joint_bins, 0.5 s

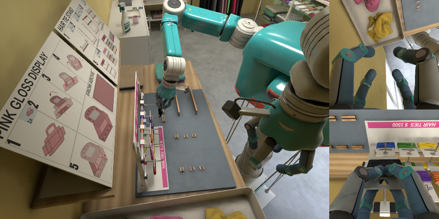R joints 86 75 -92 120 78 -73 51, 436 -326 262, 21 -15 -97, 95 27 17, 1, tips 0 -7 123, 8 0 123, 0 7 123, -8 0 123. L joints 114 41 -75 62 -67 109 -40, 502 141 552, 0 0 -100, 0 -100 0, 42, tips 0 28 123, 28 0 123, 0 -28 123, -28 0 123. Torso joints 565. Base. Camera 750 185 861, -37 -58 -72, -82 57 -3

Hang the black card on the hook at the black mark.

124 125 129 107 124 135 112 0 128 128 128 128 128 128 128 128 128 128 128 128 128 128 128 128 128 128 128 85 128 128 128 128 128 128 128 128 128 128 128 128 128 128 128 128
